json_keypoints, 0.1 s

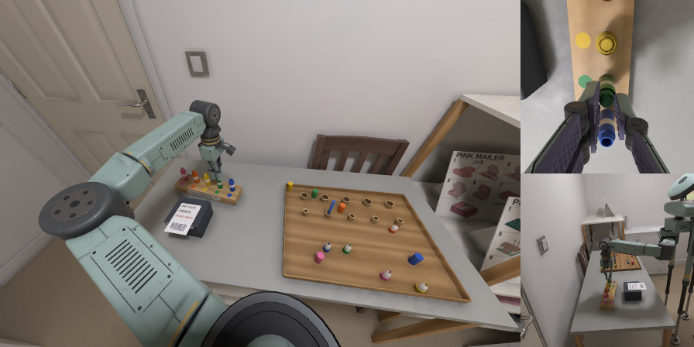R 723 244 118, -1 1 -100, 99 -16 -1, 15. Base. Camera 239 11 581, 73 10 -67, 13 -99 0
{"arm": {"points": [723.9, 243.0, 237.9, 705.7, 246.6, 118.1, 740.1, 241.2, 117.8]}, "base": [0.0, 0.0, 0.000]}

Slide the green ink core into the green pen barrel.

{"arm": {"points": [723.9, 243.0, 237.9, 699.4, 247.6, 118.2, 746.4, 240.1, 117.7]}}
